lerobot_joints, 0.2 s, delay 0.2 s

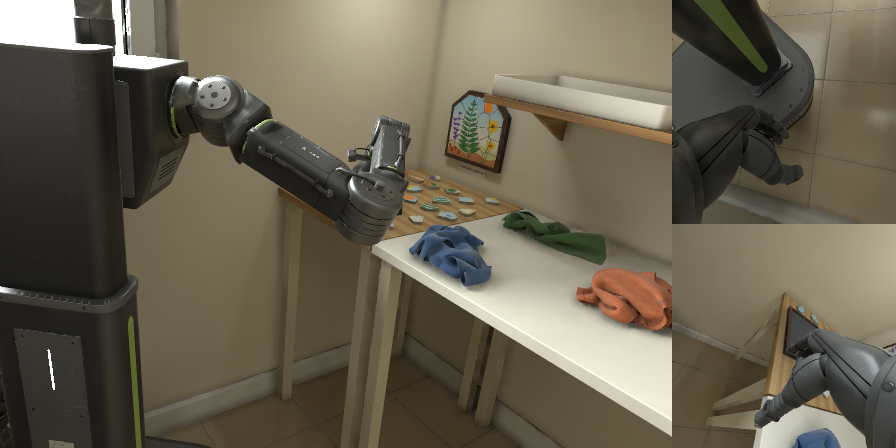R joints -42 58 52 117 86 -71 -24, 354 -455 925, 1 0 -100, 91 41 1, 60, tips 13 -11 103, 13 88 104, 5 37 62, -8 33 56, -18 33 50. L joints -7 15 -104 27 -21 -13 35, -65 266 369, -8 60 -80, 6 80 60, 40, tips 13 -13 104, 18 -66 105, 3 -66 106, -10 -66 102, -23 -68 92. Torso joints 692. Base. Camera -860 -504 1335, 93 8 -37, 11 -99 8
{"right_j1.pos": -42.1, "right_j2.pos": 58.0, "right_j3.pos": 52.3, "right_j4.pos": 117.2, "right_j5.pos": 85.8, "right_j6.pos": -70.6, "right_j7.pos": -23.7, "right_grip.pos": 75, "right_thumb_x.pos": 12.7, "right_thumb_y.pos": -10.6, "right_thumb_z.pos": 103.2, "right_index_x.pos": 12.9, "right_index_y.pos": 87.6, "right_index_z.pos": 104.3, "right_middle_x.pos": 4.9, "right_middle_y.pos": 36.9, "right_middle_z.pos": 62.4, "right_ring_x.pos": -8.5, "right_ring_y.pos": 33.2, "right_ring_z.pos": 55.7, "right_little_x.pos": -17.8, "right_little_y.pos": 33.1, "right_little_z.pos": 50.0, "left_j1.pos": -6.6, "left_j2.pos": 15.2, "left_j3.pos": -104.5, "left_j4.pos": 26.5, "left_j5.pos": -21.0, "left_j6.pos": -12.6, "left_j7.pos": 34.6, "left_grip.pos": 50, "left_thumb_x.pos": 12.7, "left_thumb_y.pos": -12.9, "left_thumb_z.pos": 104.4, "left_index_x.pos": 17.6, "left_index_y.pos": -65.5, "left_index_z.pos": 105.2, "left_middle_x.pos": 3.4, "left_middle_y.pos": -65.9, "left_middle_z.pos": 105.8, "left_ring_x.pos": -10.4, "left_ring_y.pos": -66.0, "left_ring_z.pos": 102.2, "left_little_x.pos": -22.9, "left_little_y.pos": -68.1, "left_little_z.pos": 91.8, "t1.pos": 692.5, "forward.pos": 0.0, "left.pos": 0.0, "turn_left.pos": 0.0}

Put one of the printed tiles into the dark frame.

{"right_j1.pos": -42.1, "right_j2.pos": 58.1, "right_j3.pos": 52.2, "right_j4.pos": 117.2, "right_j5.pos": 85.8, "right_j6.pos": -70.6, "right_j7.pos": -23.7, "right_grip.pos": 74, "right_thumb_x.pos": 12.5, "right_thumb_y.pos": -10.3, "right_thumb_z.pos": 103.3, "right_index_x.pos": 13.5, "right_index_y.pos": 89.0, "right_index_z.pos": 104.2, "right_middle_x.pos": 4.9, "right_middle_y.pos": 36.9, "right_middle_z.pos": 62.3, "right_ring_x.pos": -8.5, "right_ring_y.pos": 33.3, "right_ring_z.pos": 55.7, "right_little_x.pos": -17.5, "right_little_y.pos": 32.6, "right_little_z.pos": 50.6, "left_j1.pos": -6.6, "left_j2.pos": 15.2, "left_j3.pos": -104.6, "left_j4.pos": 26.5, "left_j5.pos": -20.8, "left_j6.pos": -12.6, "left_j7.pos": 34.5, "left_grip.pos": 50, "left_thumb_x.pos": 12.8, "left_thumb_y.pos": -13.2, "left_thumb_z.pos": 104.0, "left_index_x.pos": 17.6, "left_index_y.pos": -65.6, "left_index_z.pos": 105.2, "left_middle_x.pos": 3.4, "left_middle_y.pos": -65.9, "left_middle_z.pos": 105.8, "left_ring_x.pos": -10.4, "left_ring_y.pos": -65.9, "left_ring_z.pos": 102.2, "left_little_x.pos": -22.6, "left_little_y.pos": -67.3, "left_little_z.pos": 92.1, "t1.pos": 692.5, "forward.pos": 97.6, "left.pos": -64.4, "turn_left.pos": 5.3}
